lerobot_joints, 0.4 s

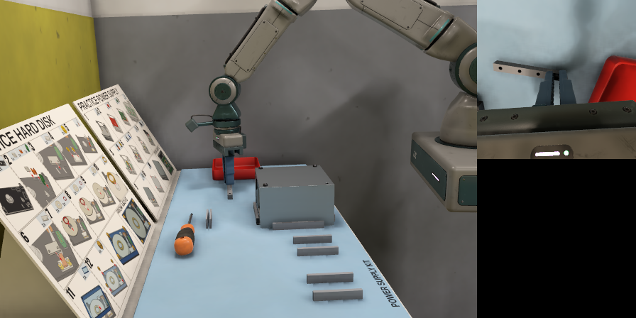R joints 8 51 5 91 -7 39 -24, 623 -39 36, 0 0 -100, 43 -90 0, 8. Torso joints 549. Base. Camera 422 1097 369, 15 -96 -24, -99 -14 -3
{"j1.pos": 7.6, "j2.pos": 50.8, "j3.pos": 5.4, "j4.pos": 91.1, "j5.pos": -6.7, "j6.pos": 38.6, "j7.pos": -24.3, "grip.pos": 7, "t1.pos": 548.7, "forward.pos": 0.0, "left.pos": 0.0, "turn_left.pos": 0.0}

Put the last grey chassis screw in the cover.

{"j1.pos": 8.7, "j2.pos": 47.3, "j3.pos": 7.4, "j4.pos": 92.3, "j5.pos": -8.4, "j6.pos": 40.9, "j7.pos": -29.6, "grip.pos": 0, "t1.pos": 548.7, "forward.pos": 0.0, "left.pos": 0.0, "turn_left.pos": 0.0}
